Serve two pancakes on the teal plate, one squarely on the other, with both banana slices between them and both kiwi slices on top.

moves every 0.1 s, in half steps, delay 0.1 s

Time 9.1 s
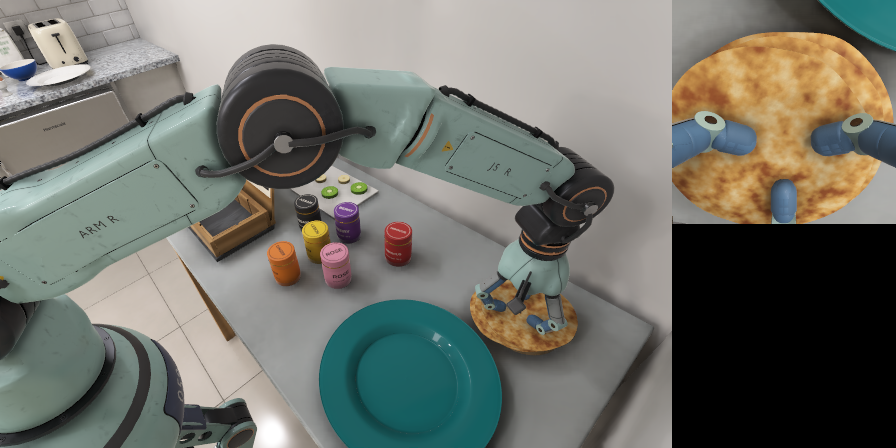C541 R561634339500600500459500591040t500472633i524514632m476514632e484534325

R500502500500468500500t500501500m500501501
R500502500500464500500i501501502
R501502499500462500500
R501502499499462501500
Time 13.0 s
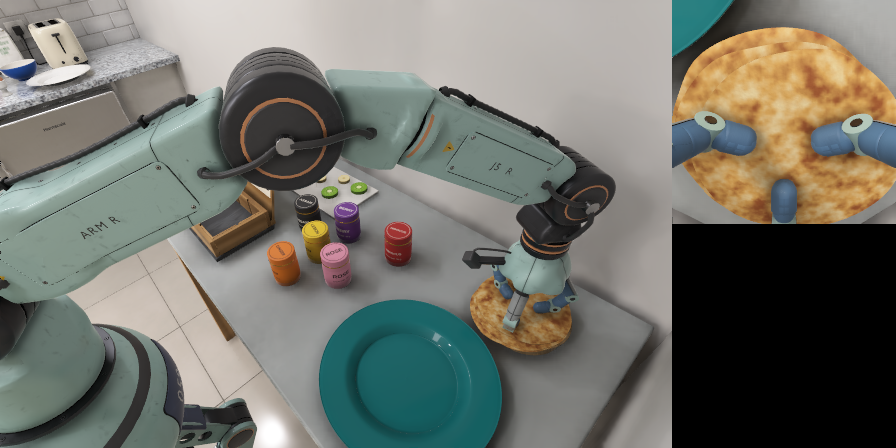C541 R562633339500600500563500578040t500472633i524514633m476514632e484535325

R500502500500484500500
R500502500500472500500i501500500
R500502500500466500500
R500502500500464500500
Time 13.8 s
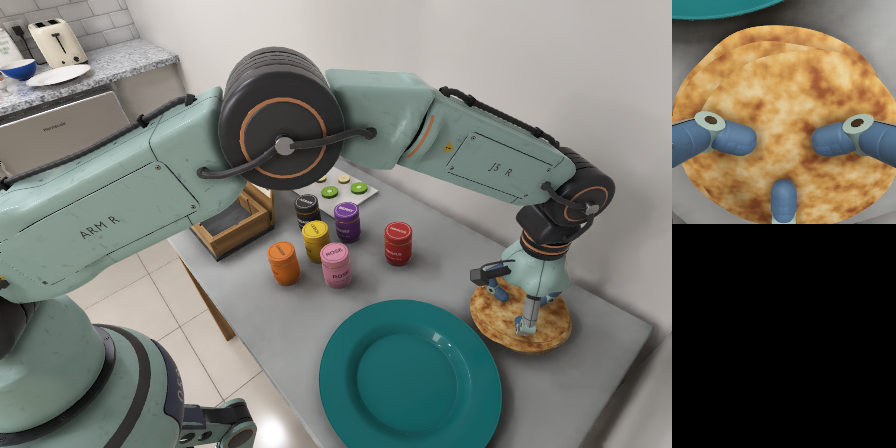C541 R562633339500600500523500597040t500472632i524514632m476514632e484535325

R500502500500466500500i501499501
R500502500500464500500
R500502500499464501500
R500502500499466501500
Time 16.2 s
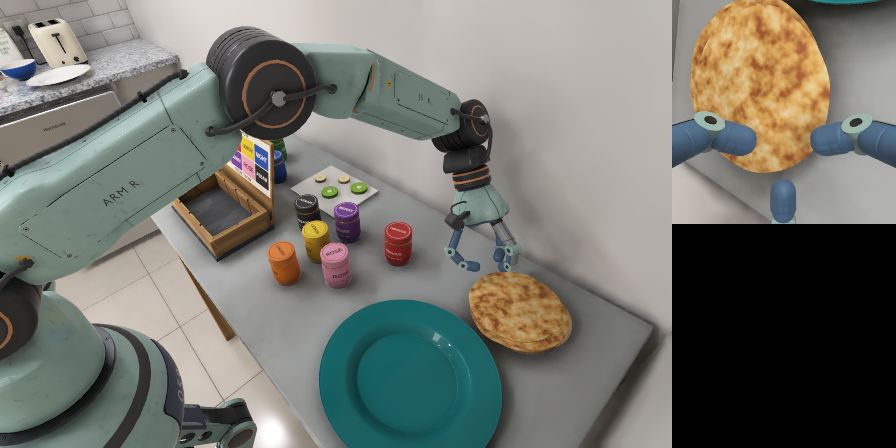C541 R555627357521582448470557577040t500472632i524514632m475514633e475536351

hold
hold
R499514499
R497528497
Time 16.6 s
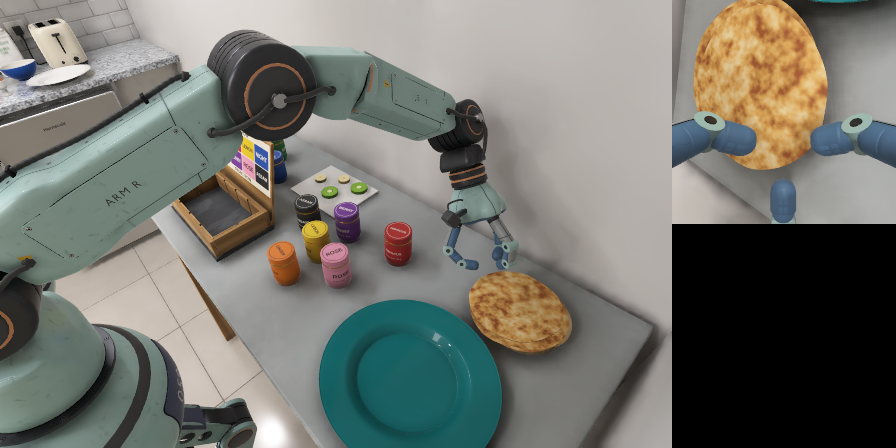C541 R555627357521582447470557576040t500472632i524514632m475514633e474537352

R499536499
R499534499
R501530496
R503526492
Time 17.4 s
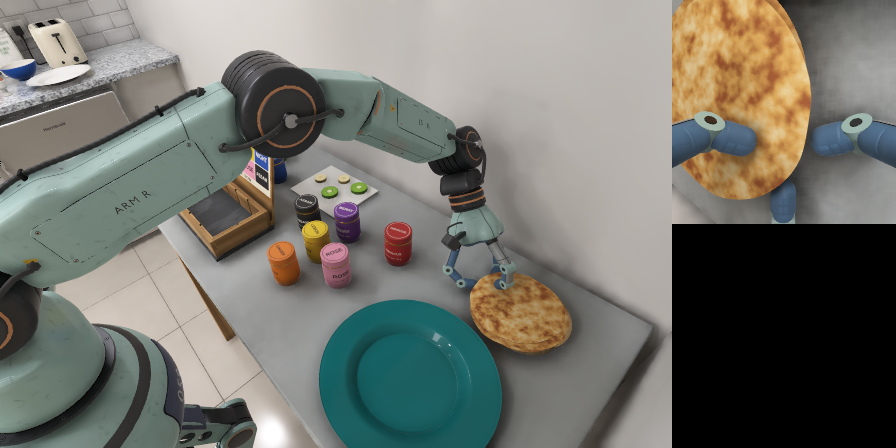C541 R555637355521582447470557576040t500472632i524514632m475514633e477542351

R500484500
R500484500
R501484499
R501484496
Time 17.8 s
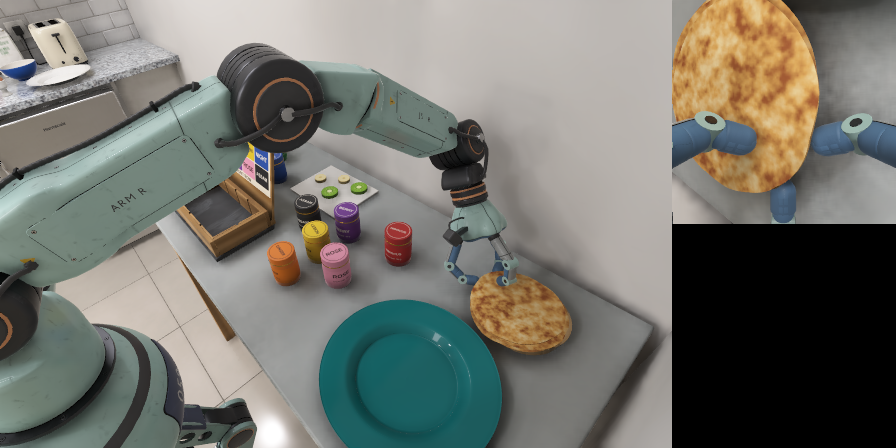C541 R556634355521582447470557576040t500472633i524514632m475514633e476540351

R501488493
R503490492
R503494494
hold
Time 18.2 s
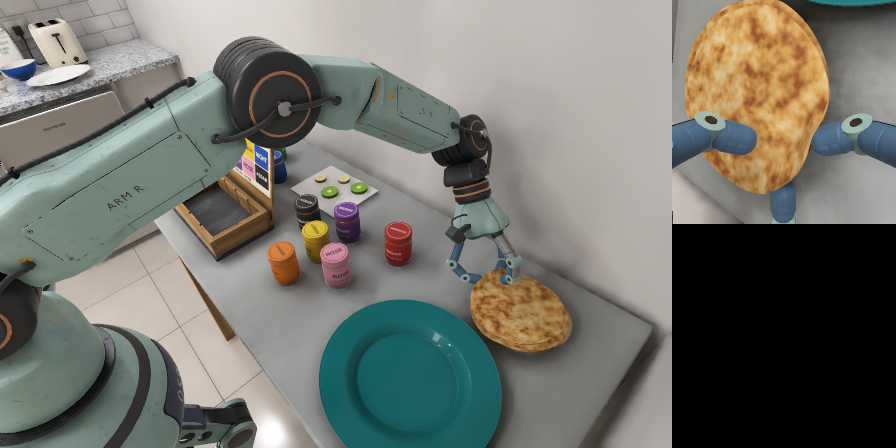C541 R556631353521582447470557576040t500472633i524514632m475514633e476538350

hold
Rt500505500i496498500m505498500
hold
Rt500505500m505498500
Rt500503500i496498500m505497500
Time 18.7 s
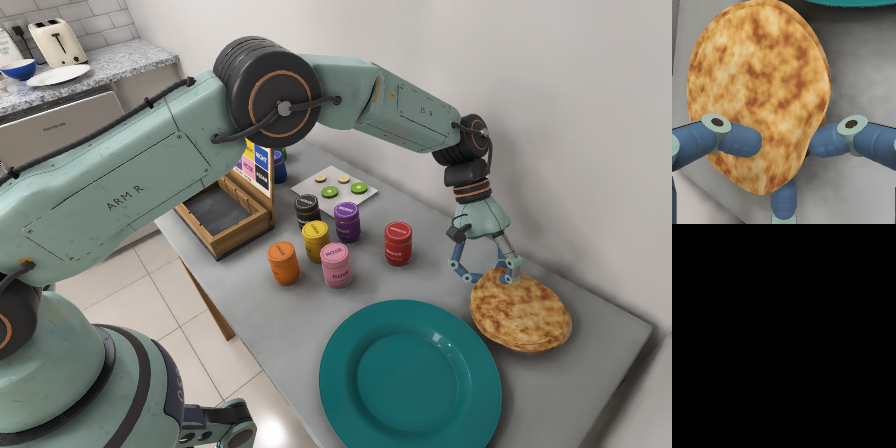C541 R556631353521582447470557576032t500477633i521512632m480512633e476538350

Rt500503500i496498500m504497500
Rt500503500m505497500
Rt500504499i496498500m505497499
Rt500504500i496498501m505497500
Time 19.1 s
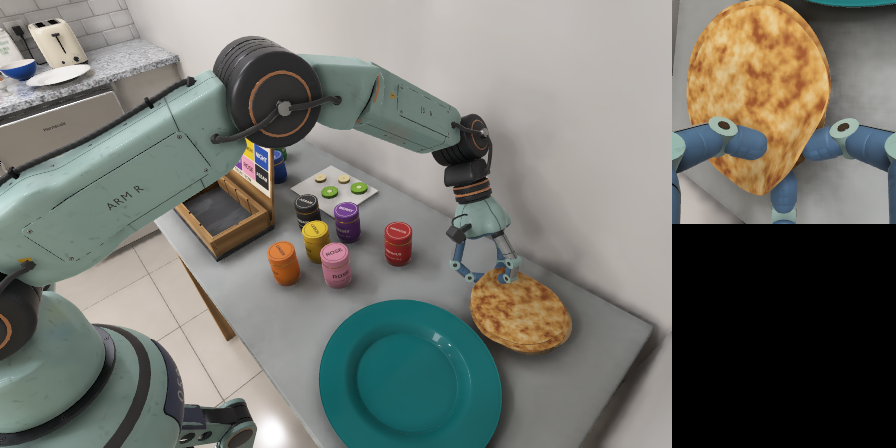C541 R556631353521582447470557576024t500480633i517510632m484509633e476538350

Rt500504500i496498500m505498500
Rt500504500i496497500m504498500
Rt500504500i495497500m505497500
Rt500504500m504497500
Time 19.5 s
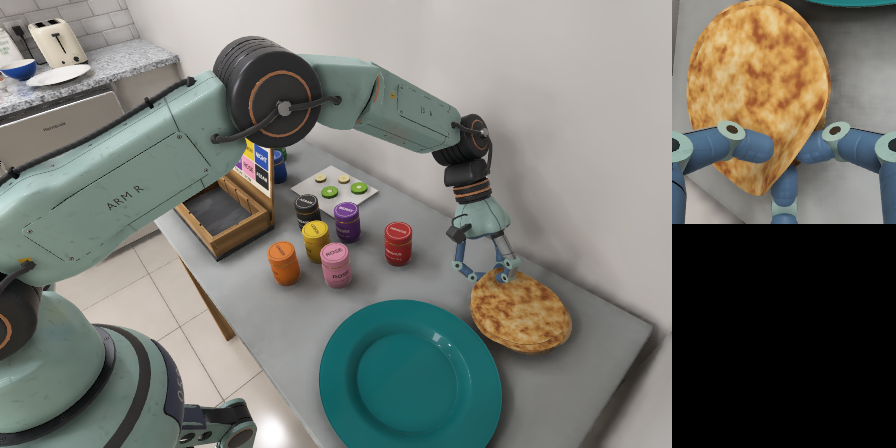C541 R556631353521582447470557576012t500485633i512507633m490506633e476538350

Rt500505500i495497500m504497500
Rt500505500i495497500m505497500
Rt500505500i495497500m505497500
Rt500505499i495497499m505497499
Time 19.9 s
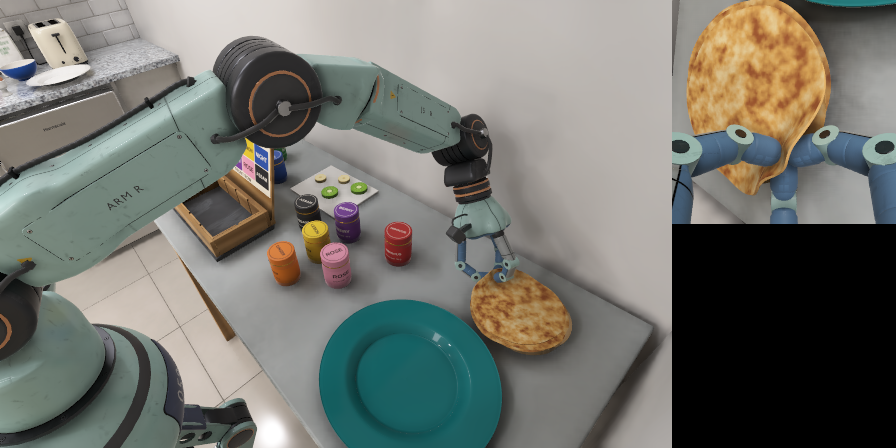C541 R556631353521582447470557576002t500489634i507504634m494504635e476538350

Rt500502499i494497499
Ri494496499m502498498
Rt500503498i498498498m503498497
Rt500506496i496497495m506496495
Ri495497495m507496495
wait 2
R501484496
R503468494
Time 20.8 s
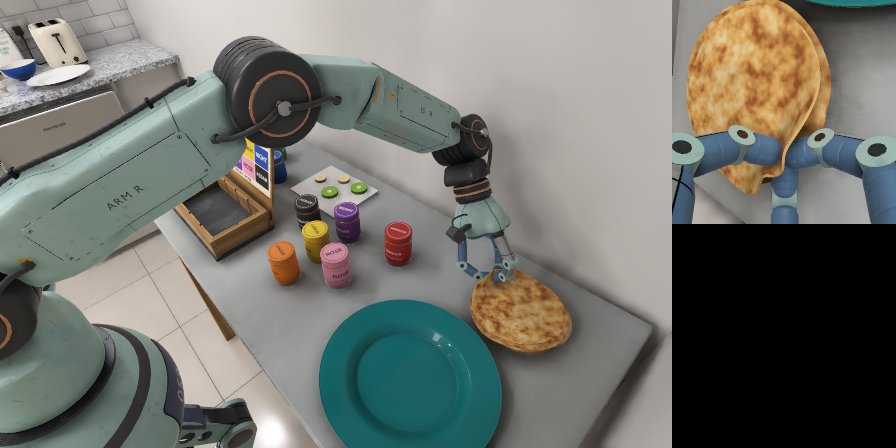C541 R556631353521582447470557576000t500490634i505504634m494504634e476537350

R504452490
R506440486
R507428479499500501500
R509422475
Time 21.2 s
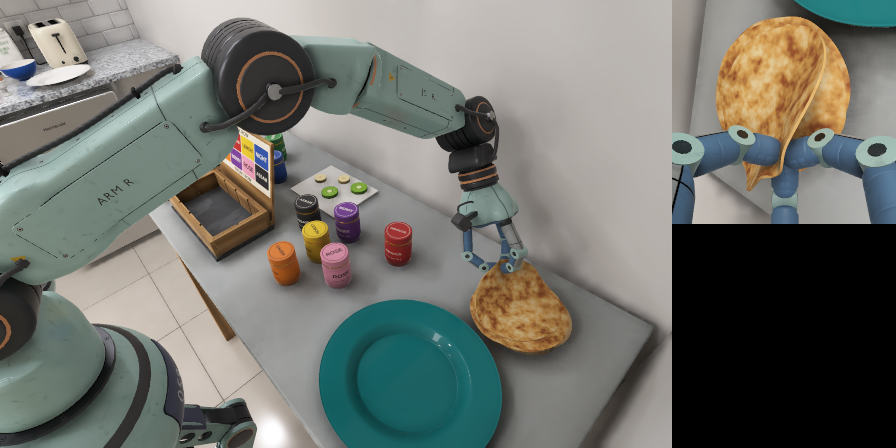C541 R557619350522582447470557576000t500490634i505504634m494504634e474529347

R510420470
R507420465500498500500
R494432455500494500500
R477444441500488500500
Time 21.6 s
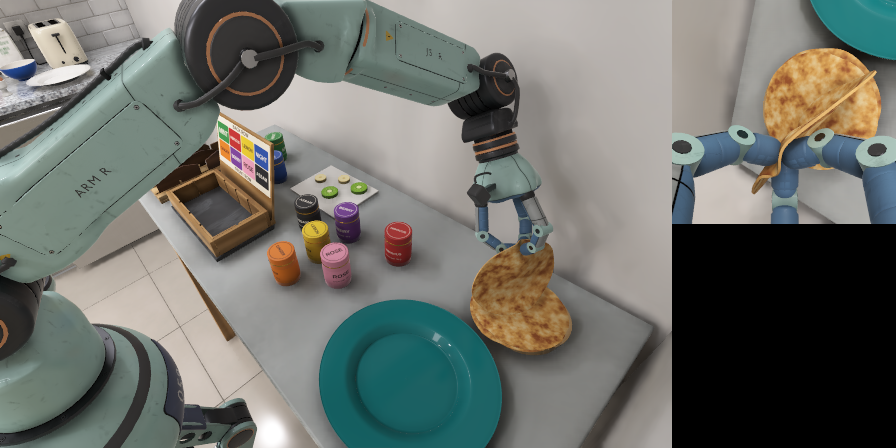C541 R559602343522582447469557576000t500490634i505504634m494504634e470518341

R455468429501478501500
R436490422503470503500
R427504418501468501500
R422510416500468500500
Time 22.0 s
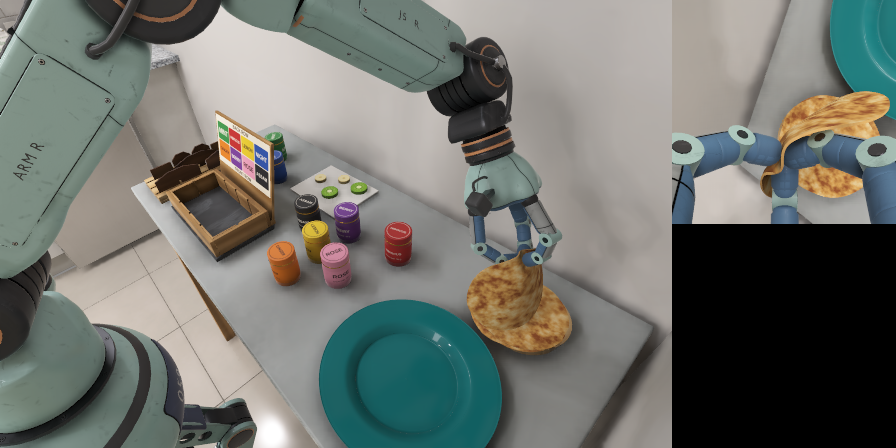C541 R551597330529583452457556571000t500490634i505504634m494504634e461503333

R424512421499468501500
R427512426499470501500
R438512438499474501500
R451508450497480500500
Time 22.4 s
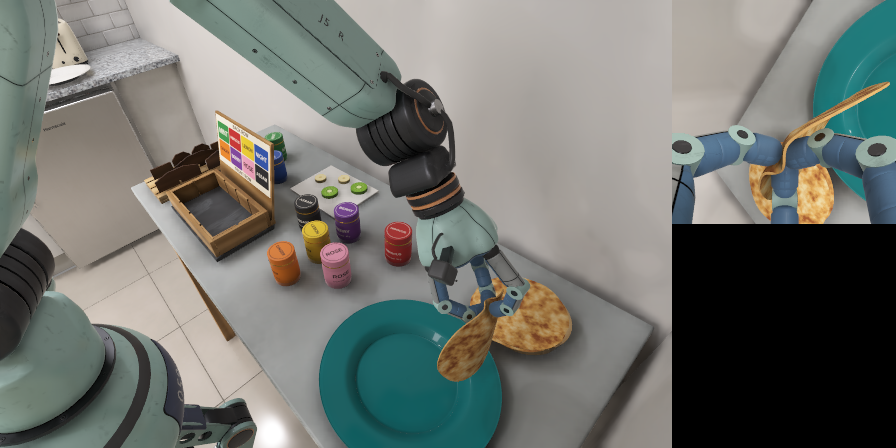C541 R533599311541582461440557557000t500490634i505504634m494504634e445486322

R468506465497488500500
R477504477500492500500
R489502489
R497500497
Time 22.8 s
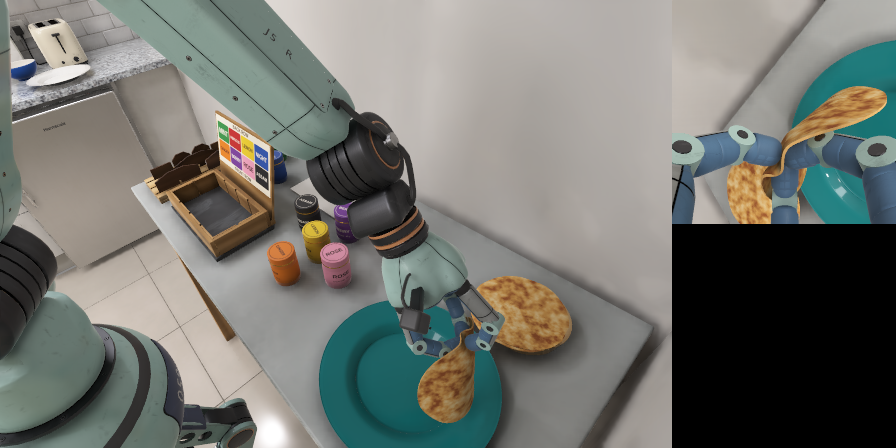C541 R526600304545582465436557551000t500490634i505504634m494504635e441484319

hold
hold
hold
hold
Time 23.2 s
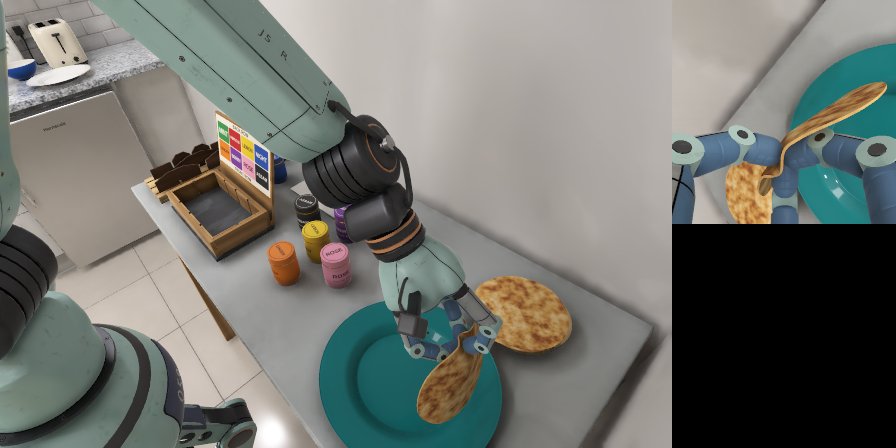C541 R526600304545582465436557551000t500490634i505504634m494504634e441484319

hold
hold
hold
hold
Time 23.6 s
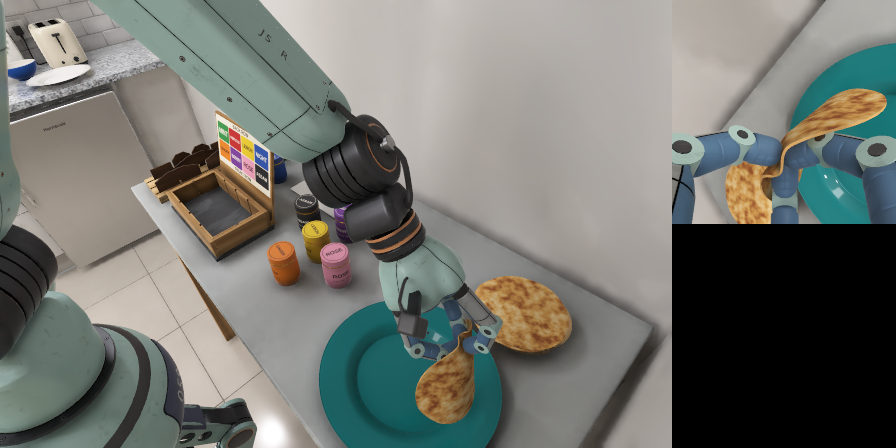C541 R526600304545582465436557551000t500490634i505504634m494504634e441484319

hold
hold
hold
R500516503
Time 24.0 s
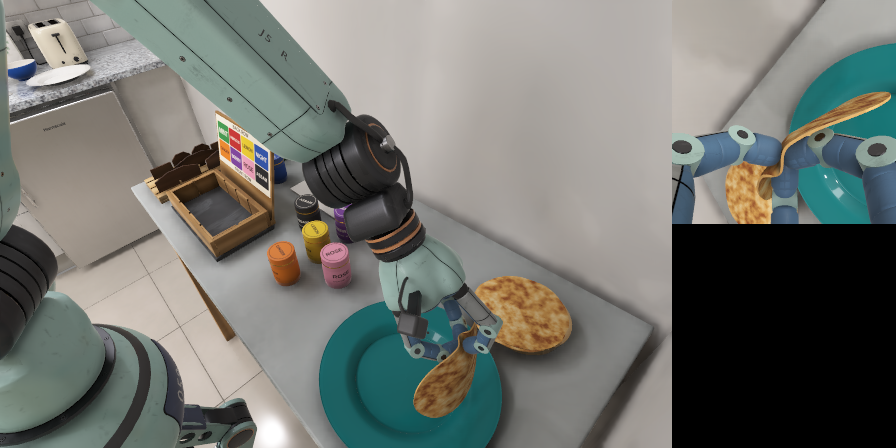C541 R526600304545582465436557551000t500490634i505504634m494504635e441484319

R499532507
R489542517
R476546524
R465542530
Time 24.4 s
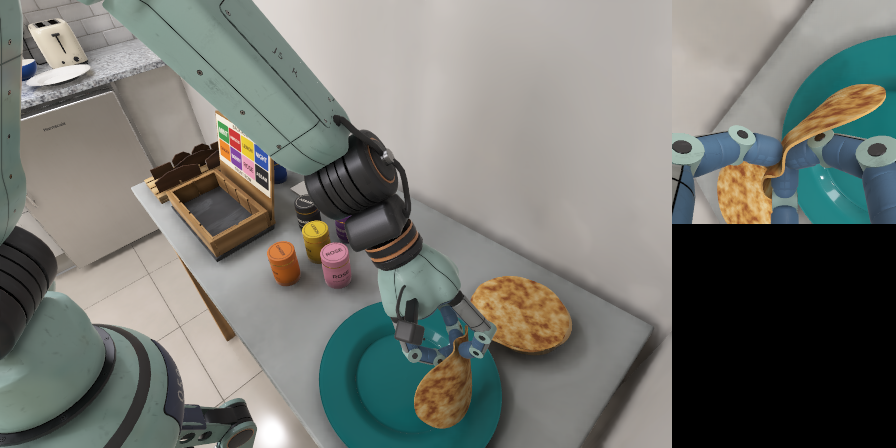C541 R526606306545582465436557551000t500490634i505504634m494504635e445486320

R458540534
R459540532
R463546528
R463550528
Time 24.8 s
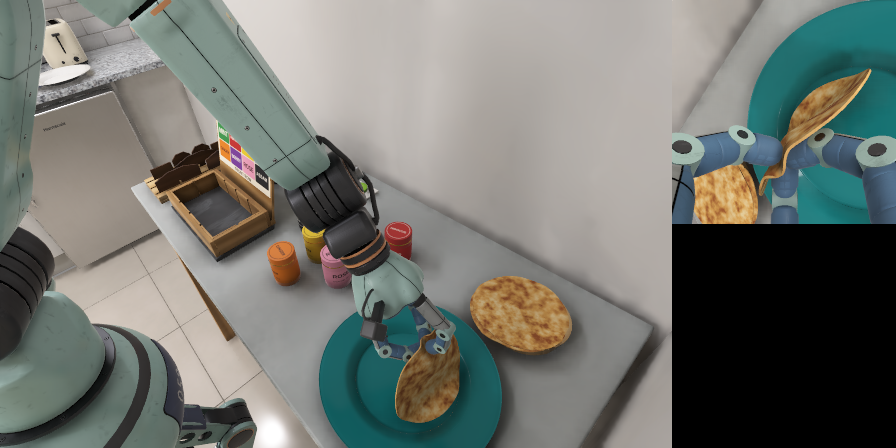C541 R517615313545582464436558551000t500490634i505504634m494504634e447488325

R463548528
R463548528
R465548527
R469542525
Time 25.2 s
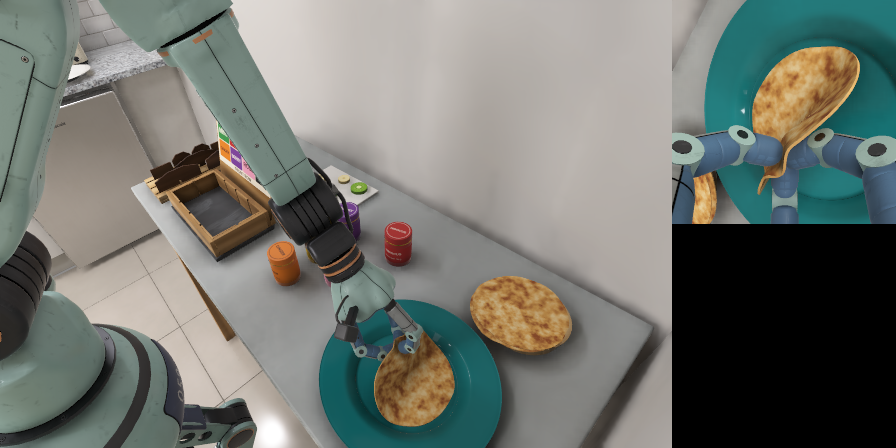C541 R509625319545582464436558551000t500490634i505504634m494504634e452493331

R473536521
R479528516
R486520511
R492512506
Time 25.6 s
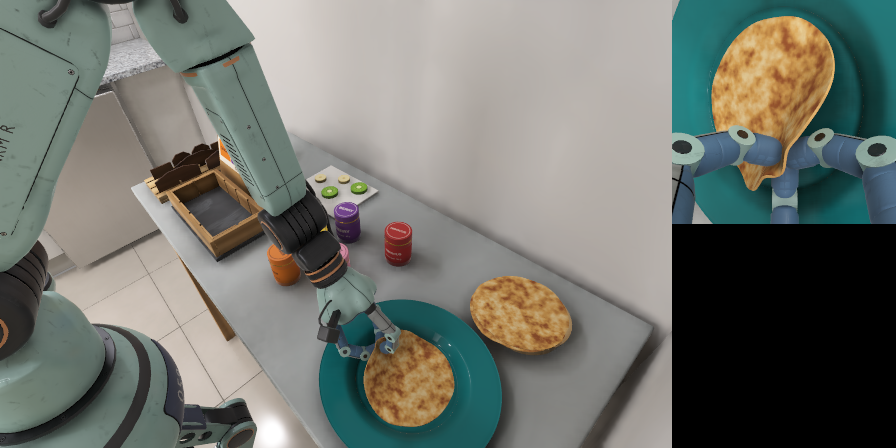C541 R503634324545582464436558551000t500490634i505504634m494504634e456499337

hold
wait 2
Rt500503498i497498497m504497496
Rt500495499i506503499m495502498
Rt500486499i516508499m485508498
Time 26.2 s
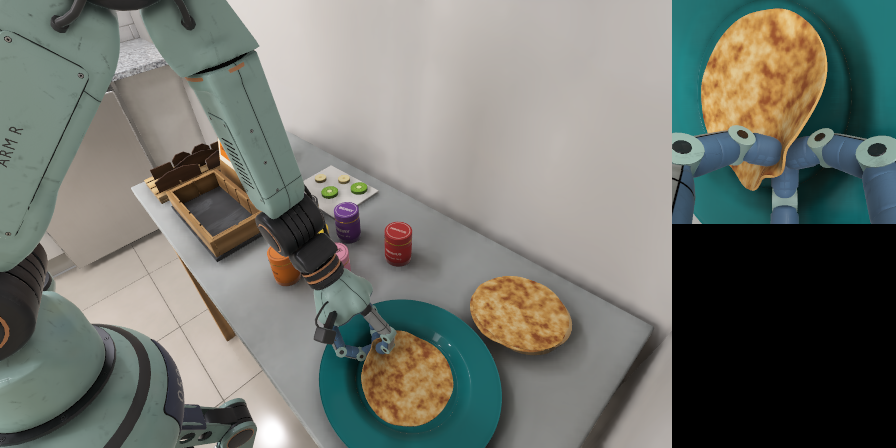C541 R503635324545582464436558551000t500490634i505504634m494504634e456499337

Rt500483500i518510499m482510499
Rt500486501i515508500
Ri508504500
Rt500498500
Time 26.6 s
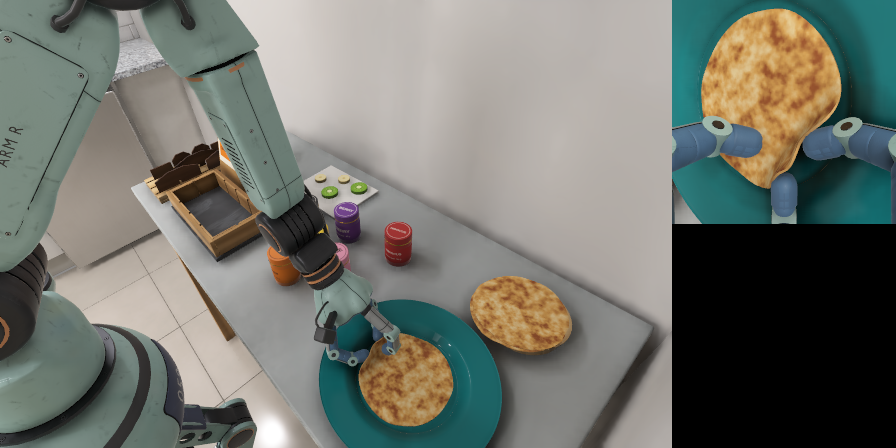C541 R503635324545582464436558551034t500474633i521512632m479512633e456499337

Rt500500499
hold
hold
hold
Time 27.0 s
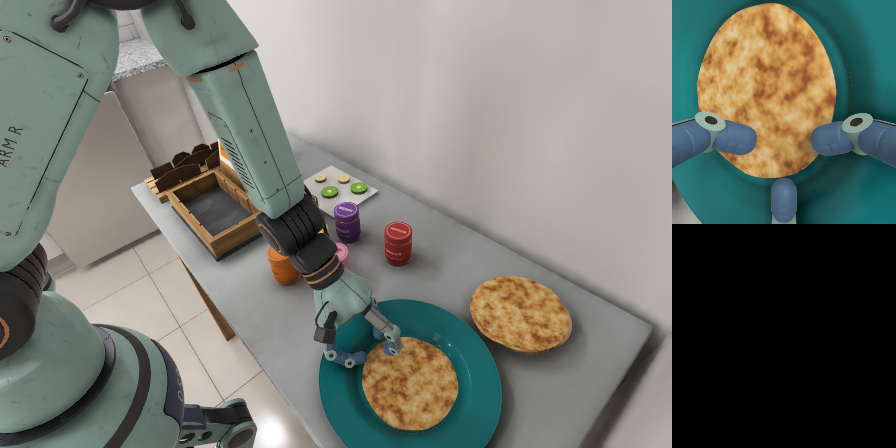C541 R503635324545582465436557551040t500472633i524514633m476514633e456499337

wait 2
R499500501
R494496506
R487488513
R483476520
R486462525504504501500
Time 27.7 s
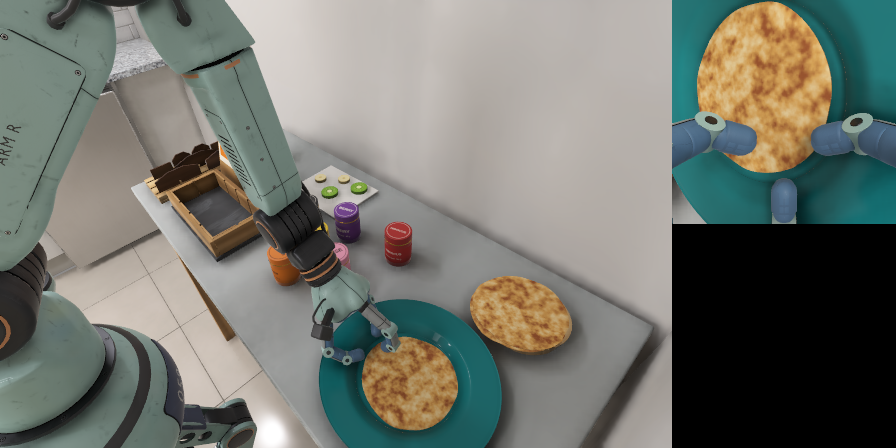C541 R501633326545582465436558551040t500472633i524514633m476514633e453497338

R493452541508508503500
R496448566513514501500
R496450589517518503500
R494458602520520506500
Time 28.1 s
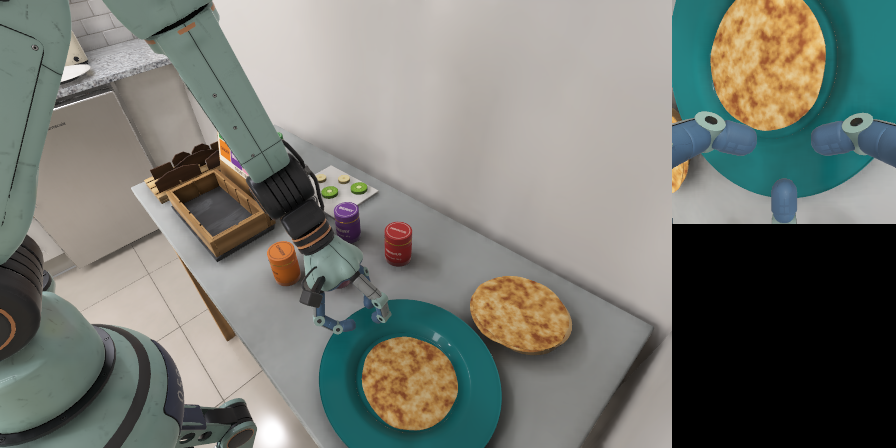C541 R499622337542585467440553560040t500472633i524514633m476514633e442490338

R494466605520522506500
R493472606520522506500
R491480607518522507500
R493486609518522507500
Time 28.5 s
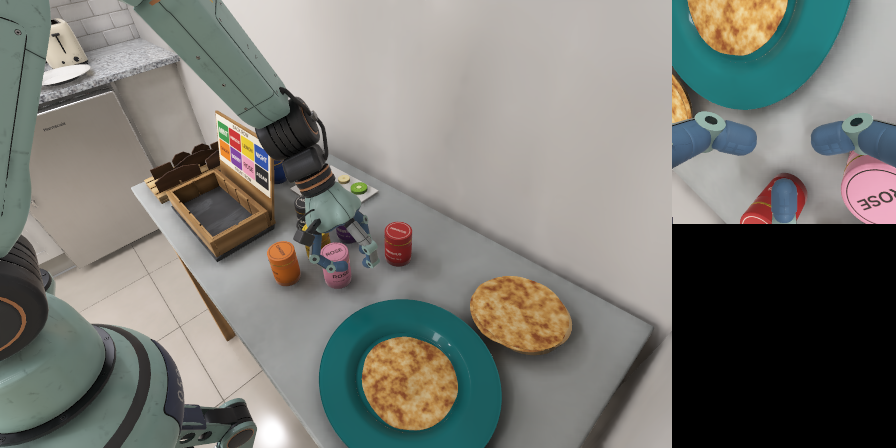C541 R497616358535590473448542574040t500472633i524514633m476514633e439489341

R493492609517524506500
R491498607517524506500
R491504610517524506500
R491508610516524507500
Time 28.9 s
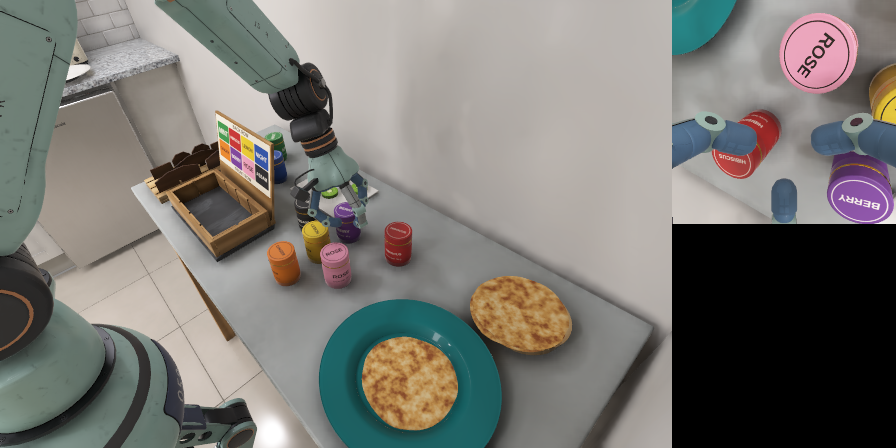C541 R495614385525595480462529588040t500472633i524514633m476514633e440495351

R490514606516524507500
R490520606516524507500
R487524606514524509500
R484528603514524509500
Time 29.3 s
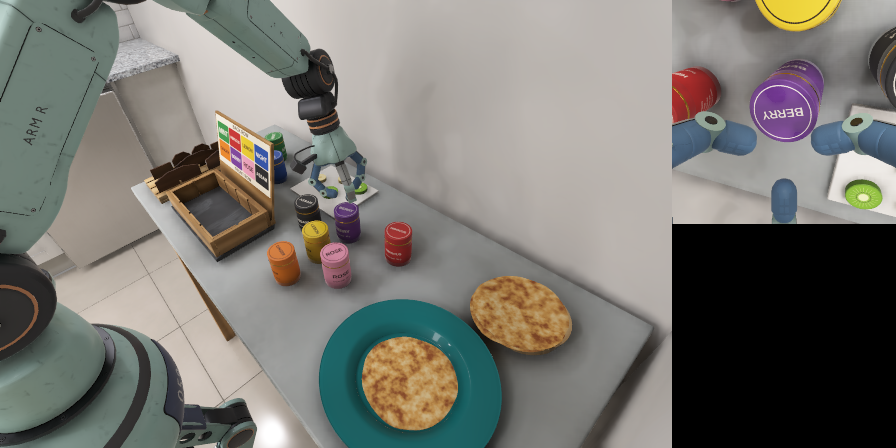C541 R492617409517598486478517596040t500472633i524514633m476514633e443505363

R479532603514524509500
R473534600514526509500
R466536599513528507500
R459534595513526507500
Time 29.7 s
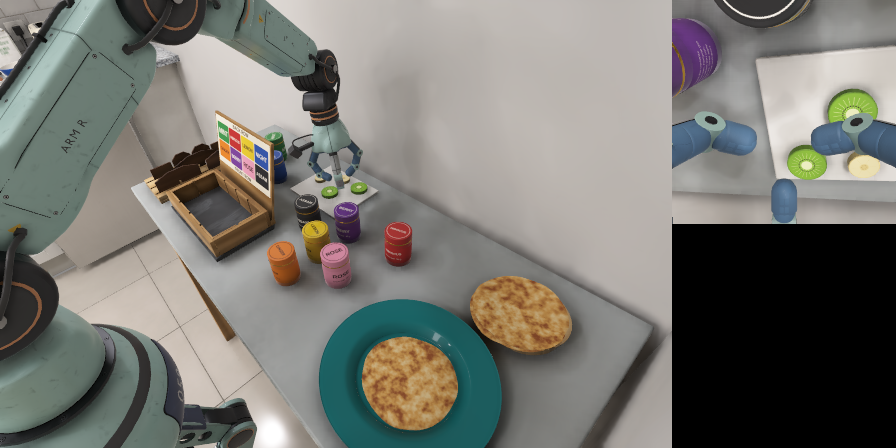C541 R486624432508599493497508600040t500472633i524514633m476514633e443519374

R455534588511526508500
R452534582510526507500
R460534565507520507500
R473530541504514504500
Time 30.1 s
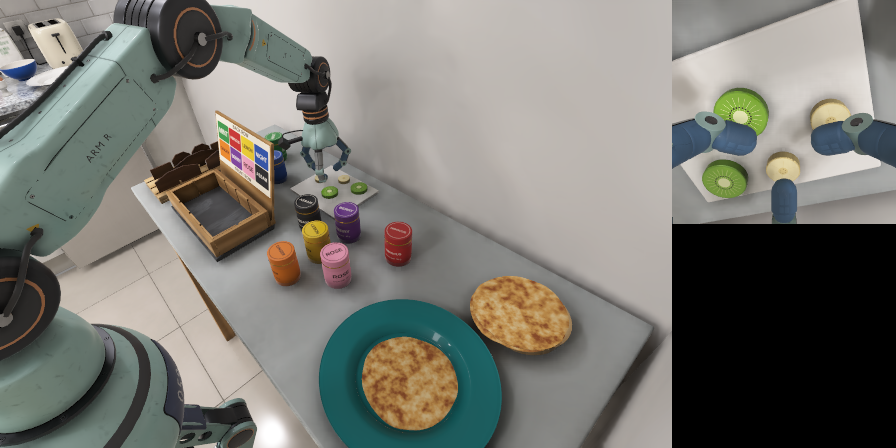C541 R476632451502600498516501599040t500472633i524514633m476514633e441531383

R486522520504508501500
hold
hold
R501500501500500500500
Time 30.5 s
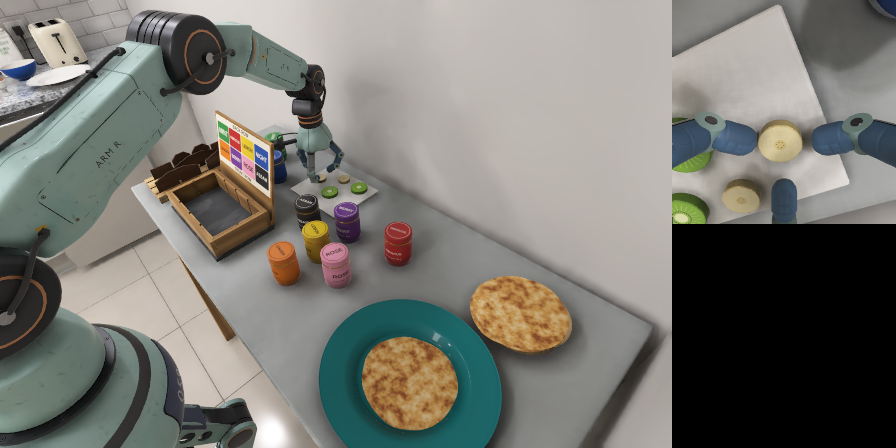C541 R473635455500600500521500598040t500472633i524514633m476514633e440534385

R501500501
hold
R500502497
R501506496
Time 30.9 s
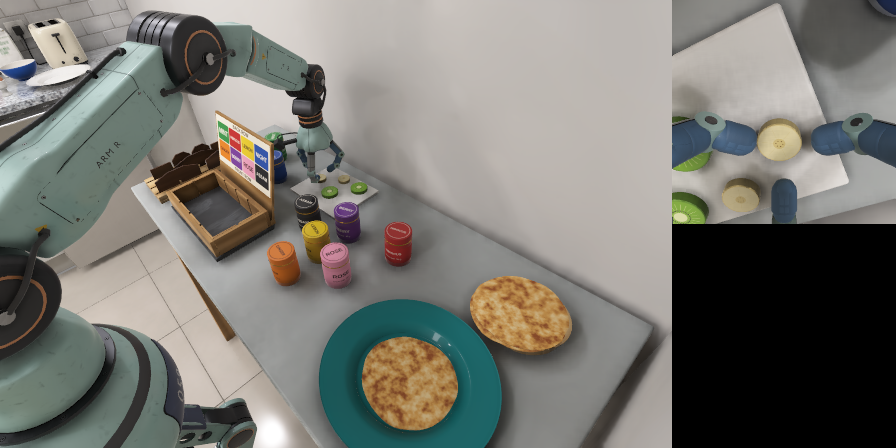C541 R473635455500600500521500598040t500472633i524514633m476514633e440534385

R503508497
R503510497
R501510499
R501510499
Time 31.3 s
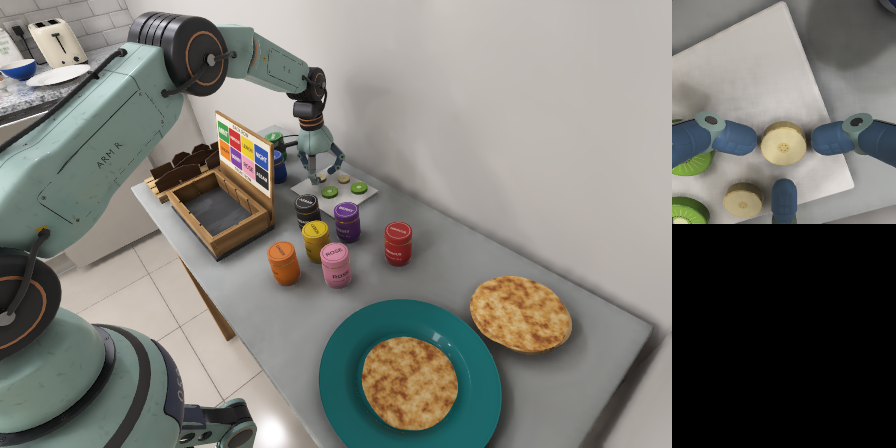C541 R474637454500600500521500598040t500472633i524514633m476514633e441535385

R500510500
R500510500
R500510500
R500510500
